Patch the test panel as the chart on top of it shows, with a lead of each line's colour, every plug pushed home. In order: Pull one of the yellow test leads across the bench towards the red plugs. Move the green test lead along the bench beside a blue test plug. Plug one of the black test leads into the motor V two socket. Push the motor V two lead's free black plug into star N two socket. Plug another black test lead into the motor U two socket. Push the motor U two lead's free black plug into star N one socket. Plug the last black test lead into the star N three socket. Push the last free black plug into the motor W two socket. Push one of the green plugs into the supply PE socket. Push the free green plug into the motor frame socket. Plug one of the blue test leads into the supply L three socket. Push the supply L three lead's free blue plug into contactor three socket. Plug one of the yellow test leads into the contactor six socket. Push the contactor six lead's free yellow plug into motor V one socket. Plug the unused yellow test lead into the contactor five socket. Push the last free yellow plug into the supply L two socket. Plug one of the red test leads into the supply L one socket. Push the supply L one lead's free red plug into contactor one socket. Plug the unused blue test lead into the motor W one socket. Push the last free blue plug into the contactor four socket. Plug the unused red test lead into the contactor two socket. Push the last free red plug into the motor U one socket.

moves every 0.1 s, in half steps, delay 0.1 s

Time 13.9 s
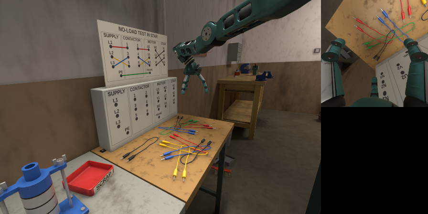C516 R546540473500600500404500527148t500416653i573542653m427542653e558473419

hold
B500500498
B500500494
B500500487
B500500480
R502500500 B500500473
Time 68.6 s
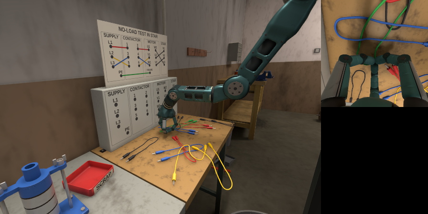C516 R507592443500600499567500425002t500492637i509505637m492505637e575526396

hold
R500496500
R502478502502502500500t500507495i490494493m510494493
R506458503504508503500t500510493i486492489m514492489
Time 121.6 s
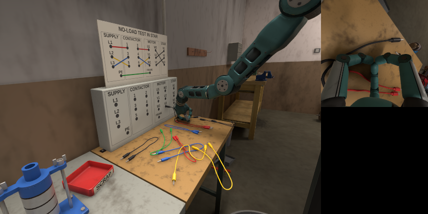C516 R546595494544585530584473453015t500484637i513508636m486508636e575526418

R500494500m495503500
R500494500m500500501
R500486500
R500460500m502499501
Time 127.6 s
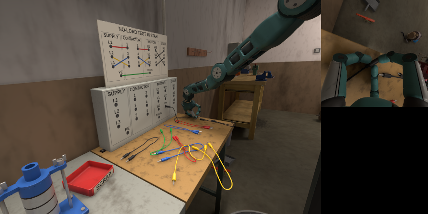C516 R563595508550585519571473435017t500484636i515509636m484509636e576513434

R502508500t500504500i496498500m504498500
Rt500499500i496498500m500500501
Ri496498500m499500500
Ri496498500
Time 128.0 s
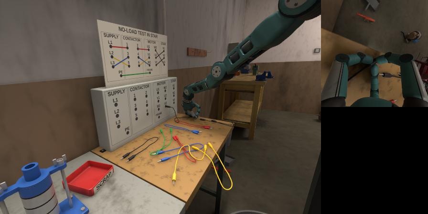C516 R563595508549585519571473435012t500486637i511506636m486508637e576512435

Rt500502499i499499499m502499499
Rt500504498i497498497m505497497
R500508498500500500500t500504498i496498497
hold
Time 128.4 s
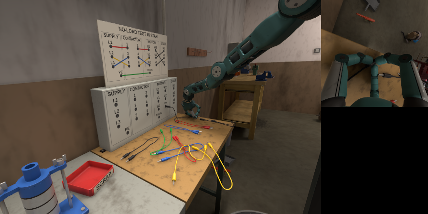C516 R563596508549585519571473435010t500487636i509505635m486508636e576512435

Rt500503498m505497497
Rt500504498m506496497
Rt500504497m507496496
R502506500t500505497
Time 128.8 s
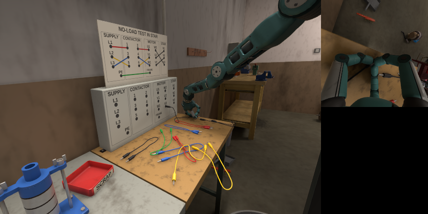C516 R563596508549585519571473435008t500487636i507504633m486508636e576512435

R502502500m507495495
R502494500
R502484500
R500474500t500504497i501500502m507495495
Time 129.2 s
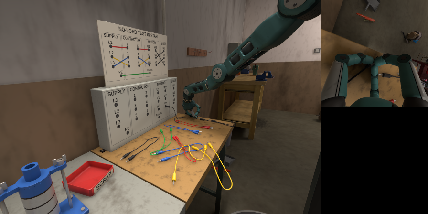C516 R563595509549585519571473435008t500487636i507504633m486508636e576514434

R502462500500498498500t500503498i502501503m506496496
R506448503497494495500m505496496
R512438504489478490500m505496496
R518434504480460485500i500500501m505496496
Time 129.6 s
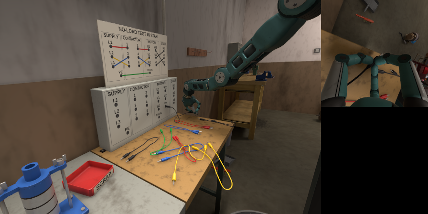C516 R564586509550584519573471438009t500488636i508505635m486508636e578518430

R520444503476446483500i499500499m505496495
R514456504476440487500t500504497i498499499m506495495
R505468505477438491500m507495495
R497474508481436493500i497499499m507495495
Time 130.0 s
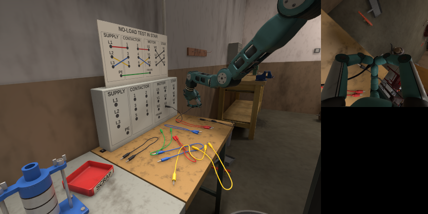C516 R567575510549583527587455481008t500487636i508505635m486508636e582519431

R489478509486434498500m507495495
R483482508488434502500m507494494
R475482507491434505500i499500500m507494494
R471482508493434507500t500505496m507494494
